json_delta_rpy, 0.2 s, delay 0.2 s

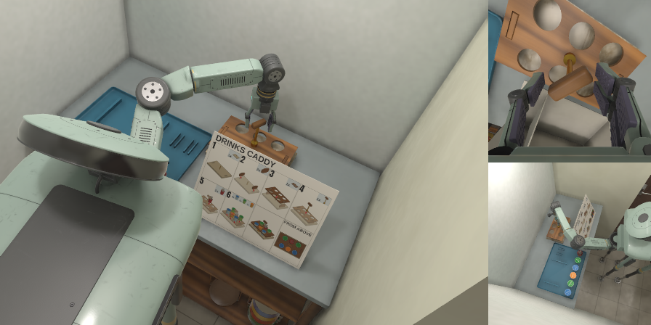R 765 -187 180, 0 0 -100, 33 -94 0, 67. Base. Camera -225 -311 1219, 61 9 -79, 30 -94 13

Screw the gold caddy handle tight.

{"arm": {"position": {"x": 0.6, "y": -0.3, "z": 0.1}, "rotation": {"roll": 0.0, "pitch": 0.0, "yaw": 6.1}}}
